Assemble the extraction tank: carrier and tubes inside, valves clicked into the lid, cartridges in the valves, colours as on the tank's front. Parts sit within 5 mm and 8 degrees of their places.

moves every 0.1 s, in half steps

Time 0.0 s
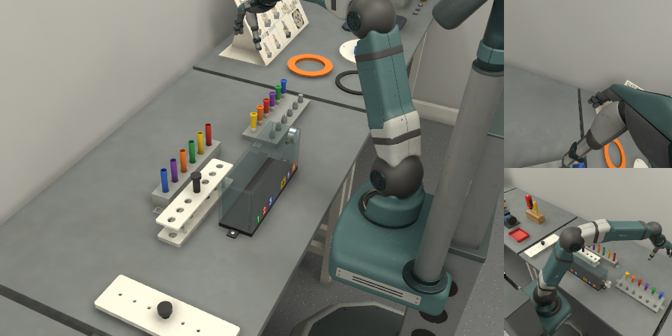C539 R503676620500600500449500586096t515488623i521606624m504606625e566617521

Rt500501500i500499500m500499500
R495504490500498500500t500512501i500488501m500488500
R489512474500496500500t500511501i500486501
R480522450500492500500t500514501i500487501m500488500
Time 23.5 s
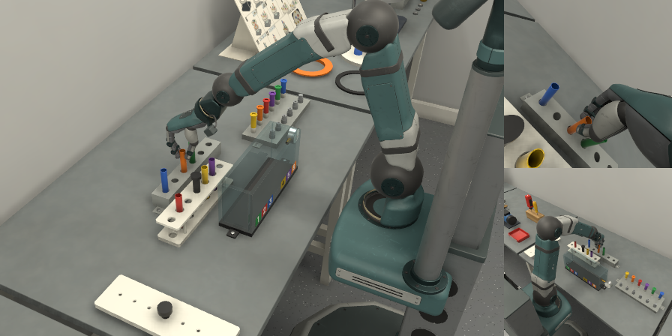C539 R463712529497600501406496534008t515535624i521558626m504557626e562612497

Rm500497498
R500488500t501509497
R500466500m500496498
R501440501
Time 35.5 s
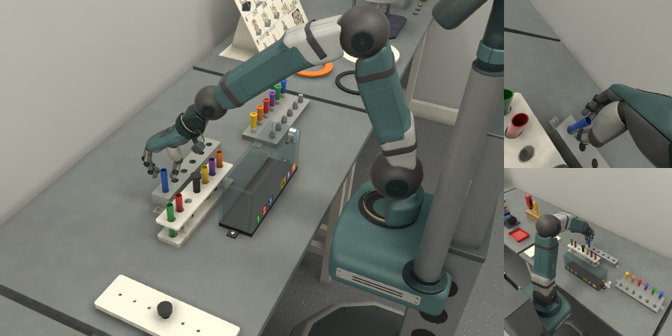C539 R454712509497600500402497519028t515525624i521568626m504568625e557613493

hold
Rt500505500i500494500m500496500
hold
Rt500505500i500493499m500495500
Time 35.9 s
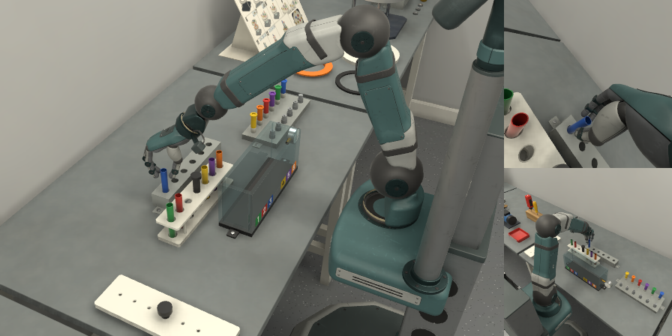C539 R454712509497600501402497519021t515529624i521564626m504565625e557613493

Rt500504500i500493499m500495500
Rt500504500i500494500m500495500
Rt500504500m500495500
Rt500499500i500501500m500495500
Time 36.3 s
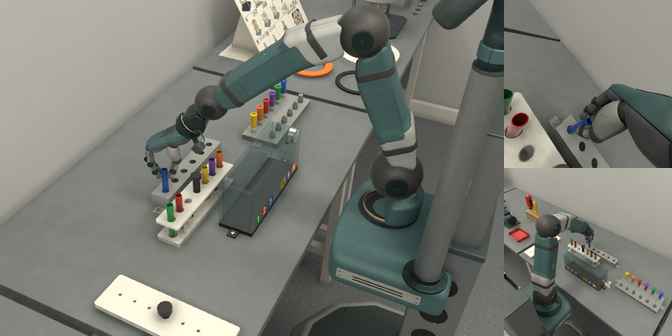C539 R454712509497600501402497519011t515533624i521558626m504560625e557613493

Rm500495500
Rt500504499i499496499m500500499
Rt501511497i499493498m500500499
Rt501509498i500494499m500502500
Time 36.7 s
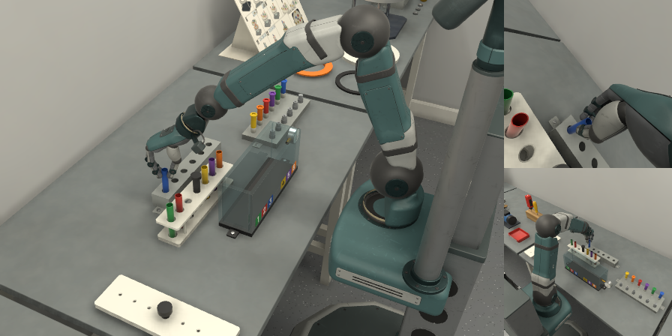C539 R454712509497600501402497519008t515534624i521556625m504558625e557613493

R500482500i500496499m500499500
R500458500i500495498m500498499
R501432499t500507498i499494498m500497498
R503414497i499494498
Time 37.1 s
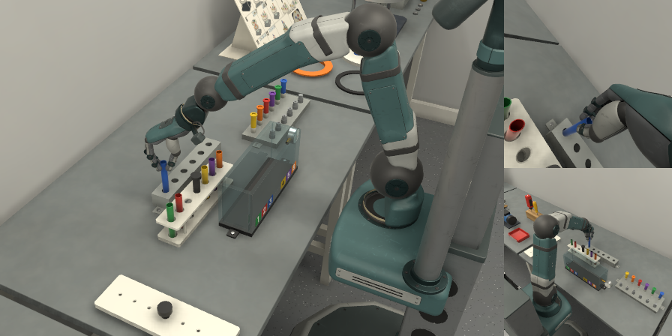C539 R454704509497600501402497519007t515535624i521556625m504558625e561611492

R519426482500496500500t501509498i499494498
R538450464500494500500i500493498
R554482449500492500500t501509497m501497499
R559506443500490500500
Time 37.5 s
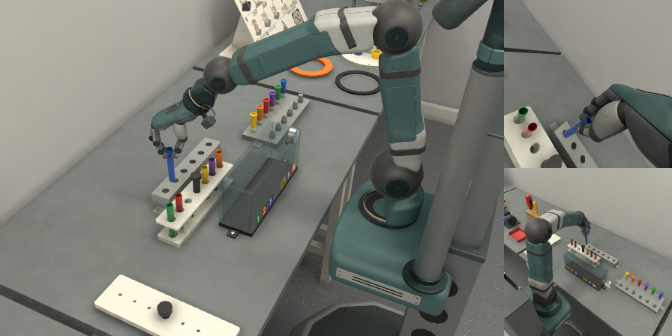C539 R461693502496600500401496515007t515535624i522556625m504558625e573609490

R552516450499490499500t501510497i499493497
R539514462500492497500
R520508478t501511497i499492497m500496499
Rt502512496
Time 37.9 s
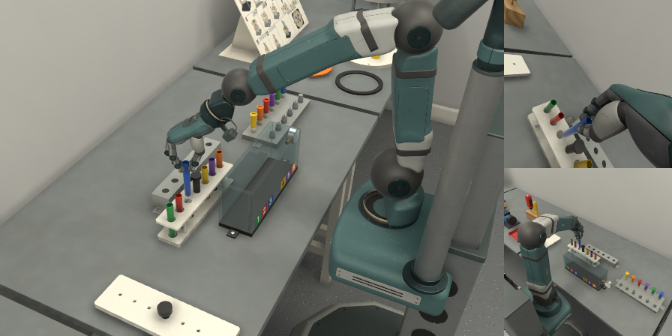C539 R469696494497600500400497509007t515535624i521555625m504558625e580608488

R500502497
R499500499500500500500m500496498
R500500500
R500504497499500501500
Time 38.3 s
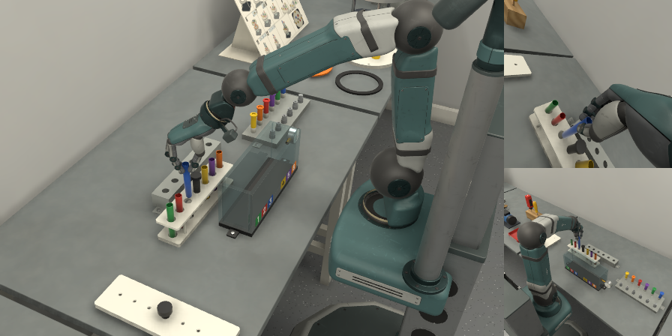C539 R469696494497600500400497509006t515536624i522555625m504558625e580608488

R501508496499502504500
R500510497
R500510500
R500524500
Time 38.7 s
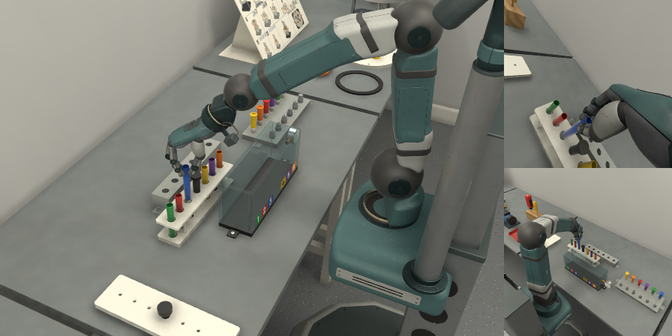C539 R469698494495600499401495510006t515536624i522555625m504558625e580608488

R500540500
R500552500
R500556500
R500546500
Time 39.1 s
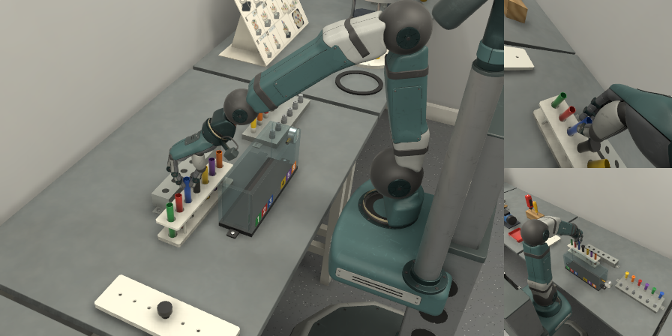C539 R469707494495600499401495510006t515536624i522555625m504558625e574608489

R500532500
hold
R500504500
Ri499491496
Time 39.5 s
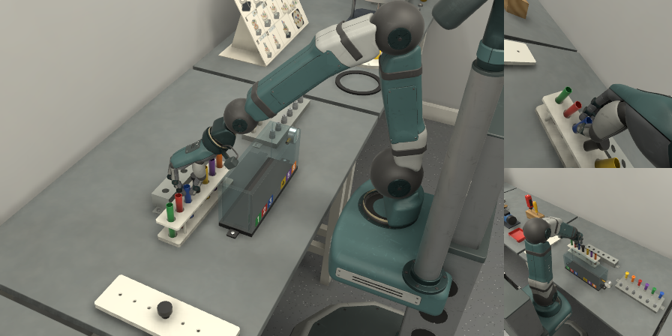C539 R469712493495600499401495510006t515536624i522555625m504558625e571609489

hold
Rt501509497i499493497m500497499
R500498500t500504499i500498499m500499499
Rt500499500i500501500m500501500
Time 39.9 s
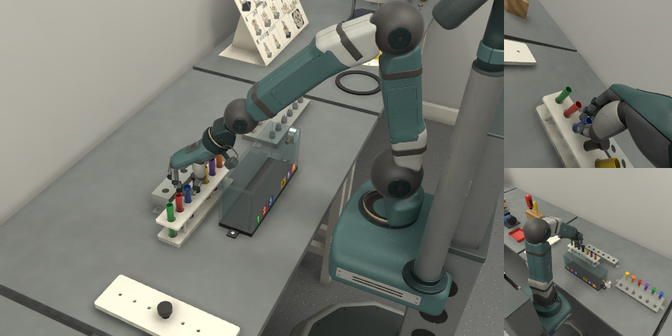C539 R469712493495600499401495510007t515535624i522555625m504558625e571609489

R500496500t500497500i500503500m500503500
R500494500t500495500i500505500m500505500
R500486500t500487500i500516500m500514500
R500472500t500490500i500514500m500511500
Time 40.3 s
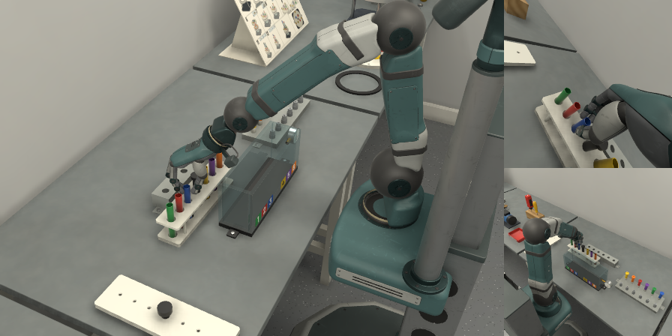C539 R469711493495600499401495510015t515531624i522560625m504562625e572609489

R500454500i499509500m500507500
R501442501
R501438501
R500442500
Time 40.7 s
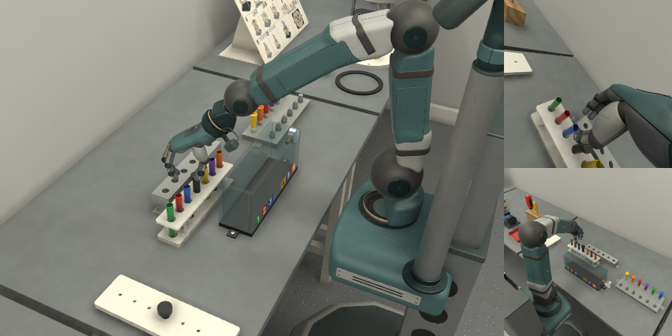C539 R469700494495600499401495510034t515522624i521571625m504572625e579608488

R500464500
R500486500
hold
hold
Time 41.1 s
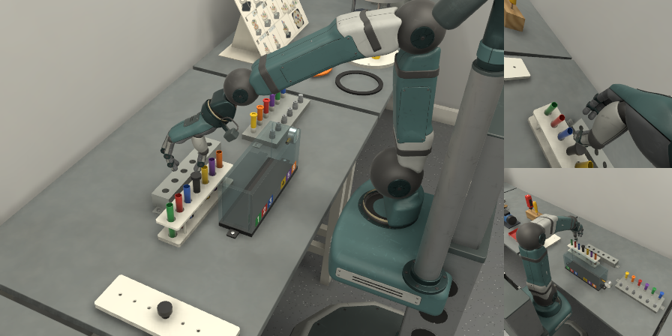C539 R469695494495600499401495510034t515522624i521571625m504572625e581608488

hold
B492500498
B478500494
B463500490
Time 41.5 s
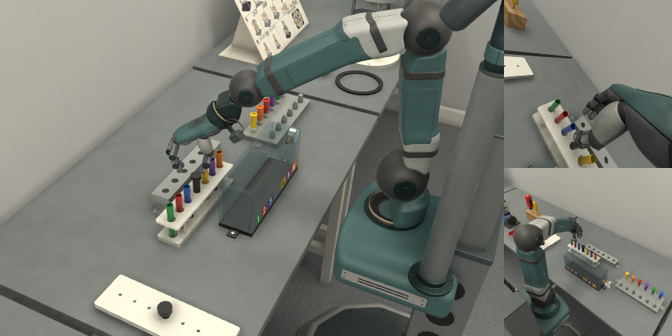C539 R472695493495600499401496510034t515522624i521571625m504572625e585608487

B451501486
B444501484
B443501485
R501500499 B449501487
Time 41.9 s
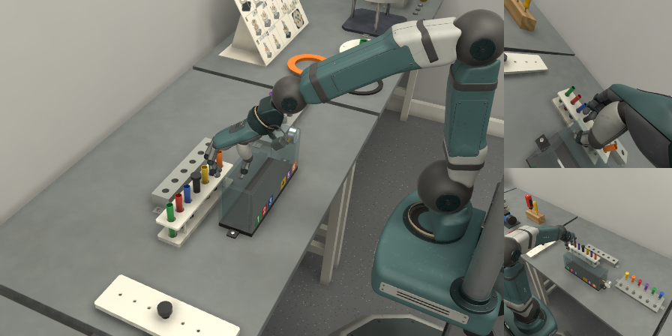C539 R493695488495600500401495515034t515522624i521571625m504572625e605608477

B459500489
B473500493
hold
hold
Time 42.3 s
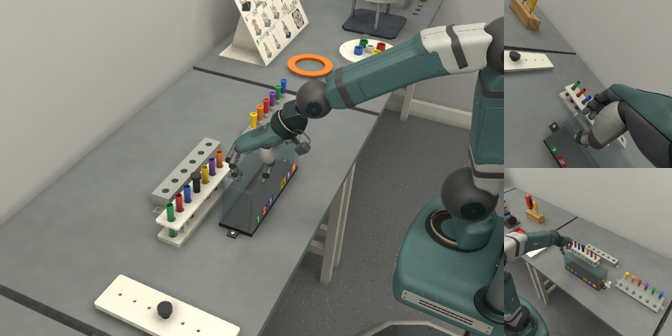C539 R505695485495600500402495517034t515522624i521571625m504572625e616608472

hold
hold
hold
hold
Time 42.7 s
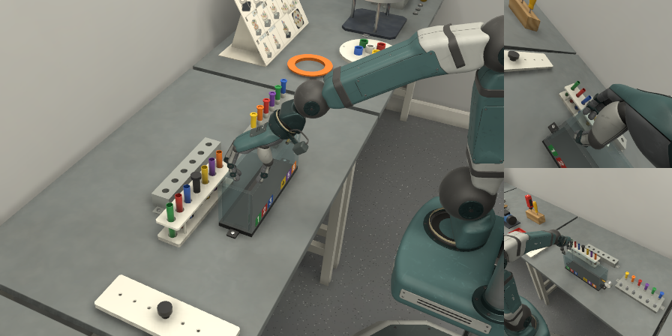C539 R504695485495600500402495517034t515522624i521571625m504572625e616608472

hold
Rt500496501i499506501m501495498
Rt500485502i498517502m501481485
Rt500474501i496528500m501475468
Rt500471498i495527497m501480460
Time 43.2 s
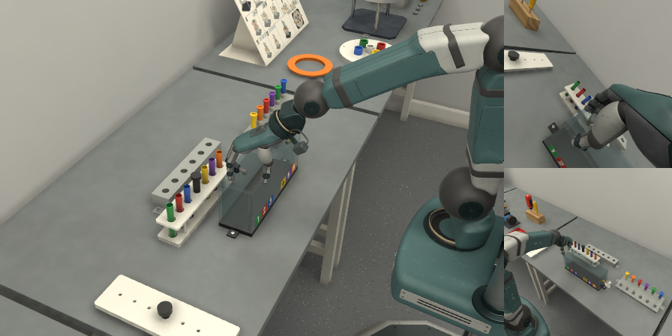C539 R504695485495600500402495517048t515508626i519589627m505553609e616608472

Rt501480497m501490467
Rm501497485
Rm501498493
Ri500501500m500500496
